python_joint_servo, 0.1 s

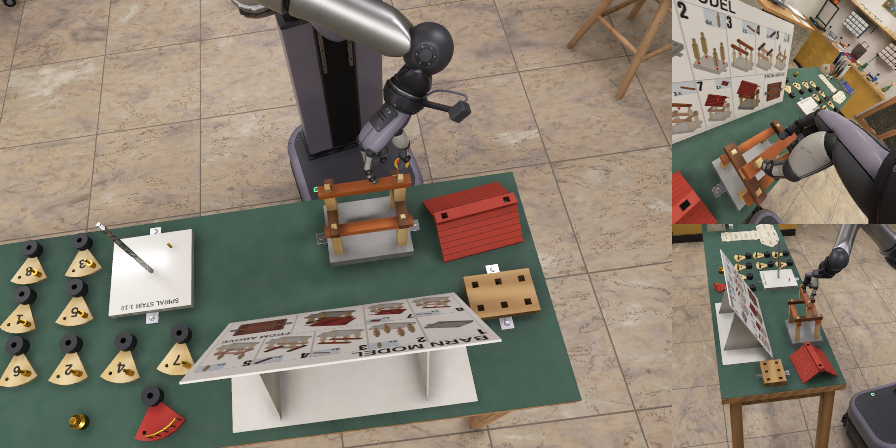R joints 140 11 50 88 109 91 -39, 525 -58 224, 23 8 -97, 16 -99 -4, 22, tips 13 16 104, 13 64 105, 5 37 62, -8 34 55. Torso joints 680. Base. Camera 946 -204 958, -44 5 -90, 29 95 -9
arm.servo_j([2.444, 0.187, 0.877, 1.536, 1.906, 1.584, -0.673])
arm.gripper.move(0.022)
arm.move_thumb(0.013, 0.016, 0.104)
arm.move_index(0.013, 0.064, 0.105)
arm.move_middle(0.005, 0.037, 0.062)
arm.move_ring(-0.008, 0.034, 0.055)
torso.move(0.680)
base.move(0.000, 0.000, 0.000)

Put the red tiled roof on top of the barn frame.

arm.servo_j([2.442, 0.219, 0.916, 1.610, 1.825, 1.452, -0.749])
arm.move_thumb(0.013, 0.018, 0.104)
arm.move_index(0.013, 0.061, 0.105)
arm.move_ring(-0.008, 0.035, 0.055)
